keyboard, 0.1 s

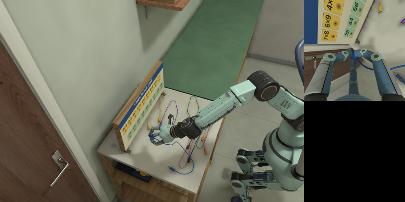R -56 1013 682, -70 65 29, 53 75 -40, 10, tips 0 -15 147, 11 2 144, -12 2 144. Base. Camera 1198, -4 73 68, 100 6 0

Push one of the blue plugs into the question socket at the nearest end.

> a21 r4 w4 k1 q1 x10
